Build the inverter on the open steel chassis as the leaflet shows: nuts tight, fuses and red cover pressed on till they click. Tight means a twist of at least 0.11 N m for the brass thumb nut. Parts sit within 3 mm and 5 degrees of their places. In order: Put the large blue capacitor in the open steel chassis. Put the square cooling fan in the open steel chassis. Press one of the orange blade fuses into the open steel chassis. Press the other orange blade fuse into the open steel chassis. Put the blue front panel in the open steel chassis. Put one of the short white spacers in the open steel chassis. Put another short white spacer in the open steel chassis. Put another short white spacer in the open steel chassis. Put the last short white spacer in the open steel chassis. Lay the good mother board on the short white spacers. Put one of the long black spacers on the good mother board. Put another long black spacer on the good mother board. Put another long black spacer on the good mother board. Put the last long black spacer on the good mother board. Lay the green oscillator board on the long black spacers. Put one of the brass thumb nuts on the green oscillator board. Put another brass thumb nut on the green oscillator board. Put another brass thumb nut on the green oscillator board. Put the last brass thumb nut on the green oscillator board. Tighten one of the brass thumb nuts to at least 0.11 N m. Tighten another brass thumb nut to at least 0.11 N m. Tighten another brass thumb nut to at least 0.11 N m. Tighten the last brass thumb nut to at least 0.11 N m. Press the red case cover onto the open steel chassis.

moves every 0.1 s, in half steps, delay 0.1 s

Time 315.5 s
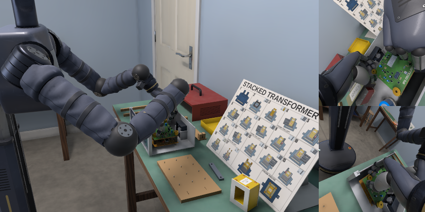C521 R494621500500600501417500556019t515530624i523563625m506563625r490541561l478539556e474586426 L504621533500600499400500507019t515470624i524436625m506436625r490460564l479461558e426603587

Rr500500502 L499502498
Ri501501501l500500501 L496500499502500500500
Rt500503500i501499501m500496500r500499503l500500502 L498500500t500497501i500504500m500503501
R497502497500496500500t500504500i501497500 L500500500500496500500t500496501i500505500m500504501
R499502498500492500500t500501500i500496500m500495500 L500500500500494500500t500496500i500505500m500505500
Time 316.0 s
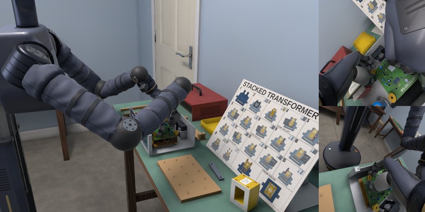C521 R494621501500600500411500547018t515530624i523562625m506563625r490541564l478539559e475586428 L504622533500600500400500496018t515470624i524437626m506437625r490460566l478461560e426604584

R499502498500496500500t500502500i500499500m500500499 Li500501499m500501499
R498500500498510500500t501509498i499498499m500498499r500500498l501501498 L500500500500510500500t501491497i499503498m500502498r500500498l501500498
R498500500498552500500t501511496i499497498m500498498r500500497 L500500500502552500500t502486495i499506497m500504497r500500497
R500500500500594500500t501508497i500498499m500499499l501501497 L500500500500594500500t503481493i499508497m500507497r500500497l501500497
R498500500500612500500t502509497i500498499m500499499r500500497 L500498500500610500500i499508497r500500497
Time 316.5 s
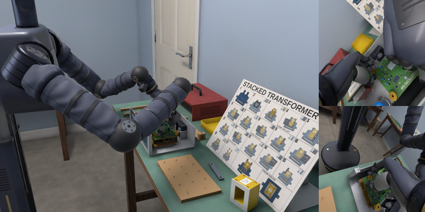C521 R494621500500600499419500558011t514532624i523558624m506559624r490540564l479539558e474587425 L504622533499600501401499510010t515467624i523441624m506441624r490460564l479461558e426603587

R498500500500614498500t503512497i499496499m500497499r500500497l500500498 L500498500498612500500t501482493m499507497r500500497l501500497e517458541
R498500501502612499500t504514496i499495498m499495498l500500498 L500498498498614500500i498509498r500500497
R498498501502612499500t504516495i499493498m499494498r499500497l500500498e446530458 L500496498498614500500r500500497l500500498
R498498501502612500500t504517494l500501498e443552490 L500496498498612501500t500483494i498509497r500500497l500500498
R500498502502612499500t504518494i499492498m500493498r500501497l500501498 L500496498496610501500
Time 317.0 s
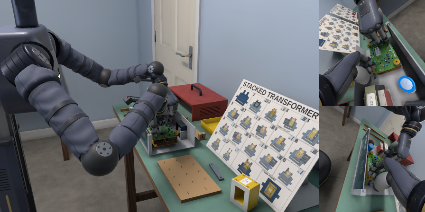C521 R493622500500600499510501599009t513534623i523558624m506558623r490540560l479540555e460593408 L504622533500600502460498592008t516465623i524442625m505442624r490460560l479461554e432592596

R500498502502580499500t505518494i498491497m500492497l500501498 L500496498496578499500r500499498l500499498
R500498502500534498500r500501498l500501498 L500496498498534500500
Rl500501498
R500498502500502500500 Lt500482494i498508497r499499499l500499499
Rr500502499
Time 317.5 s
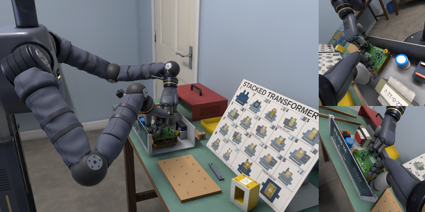C521 R493622500500600500562500578008t514534623i523558625m506558624r490541557l478542552e453601410 L504622533500600500515500599008t516465624i524442625m505442624r491459557l479460552e442585590

Rt504517494i499492497m500493497r500501500 Lt499484494i499507497
R500498502500502500500t502508498i499496499m500497499 L500496498500504500500t500493498i500503499m500503499
R500498502500506500500t500499500i500501500m500501500r500499500 L500498498500506500500t500501500i501500500m500499500r501500501l500501500
Rt500498500i500502500m500502500r500499500 L499496498t500502500i500498500m500498500
R500496502500498500500t500498500i500503500m500503500 L498494500500498500500t500502500i499497500m500497500
R500496500500462500500t501498500 L500494500500464500500t500501499m500497500
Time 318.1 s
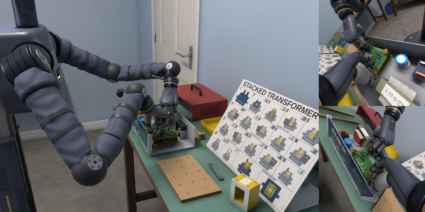C521 R493621500500600500565500576012t513532624i523559625m506559624r490542556l478542551e453601411 L504622533500600500517500598012t516468624i524441625m505441624r491459557l478460551e442584589

R498496500500416500500e526464479 L500496500502416500500i500498500
R500496500500394500500 L500500502500392500500e437544540
R502496500502392500500i500501500m500501500r500500501l500499501 L500500502499392498500
R502498499502392500500r500499502l501498502 L500500502500394500500
R500498498502392500500i500501500 L500500500500394500500t500501500i500499500m500499500r499501502l501501502e470538489
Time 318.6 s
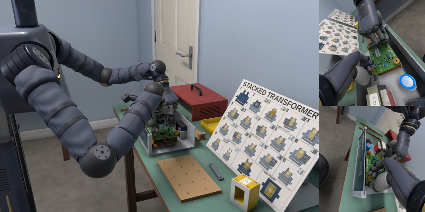C521 R493621500500600499498501600016t514530624i523561625m506561624r490541557l478542551e461593410 L504621533500600500448499585016t516469623i524438625m505438624r491459557l478460551e431592597

R500500500502392500500i500501500m500501500r500499504l501498502 L500502498500392500500t499501501i500498501m501498501r500502503l501501505
R500504500500388500500i500501500r500500504l500500502 L500506500502388500500t499501501r500501506
R500506500500404502500l500500502 L500506500502402499500
R502502500500448502500 L500504500502446499500l500500502
R498502500498484500500r500500501l500500502 L498502500502484500500m500499500r499500502l500500502
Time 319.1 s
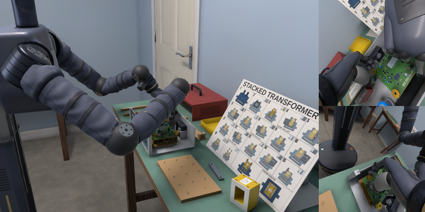C521 R494621500500600501415500553018t514530624i523562625m506563624r490540562l479540555e474587427 L505621533500600499400500503019t515470624i524436626m506437625r491460563l479461556e427603587

Ri501502500
Ri501502501 Lr500500502l500500502
Ri501503501 Lr500499501
Rt501501500i501501501m501499501r500500504l501499503 Lt500498500i500504500m500502501
R497500497500496500500t501504501i501497501m501497501 L499498498500496500500t500495500i500506499m500504500
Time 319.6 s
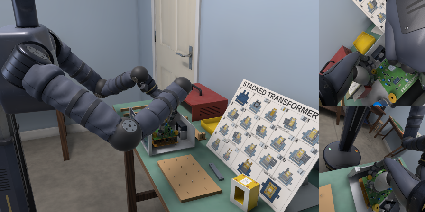C521 R494621501500600500412500547018t514530624i523562625m506563624r491540563l478540557e475586429 L504622533500600500400500496019t515470624i524436626m506436625r490460566l479461559e427603586

R499500498500494500500i501496500m500496500 L499498498500494500500m500505500
Rt501502500i500500499m500500499e505490497 L500500500t500497499i500502499m500501499
R498500500500504500500t501507497i499498498m500499498r499500498l500501499 L500500500500504500500t502490496i499505498m500503498r500500498l500500499
R498502500500542500500t502511495i499497498m500497498r500500497l500500497e489500462 L500500500500542500500t503482493i498508497m500506496r500500497l501500497
R498502501500588500500t502516494i499495498m499494498r500500497 L500500500500588500500t503480493i498509497m500507497r500500497
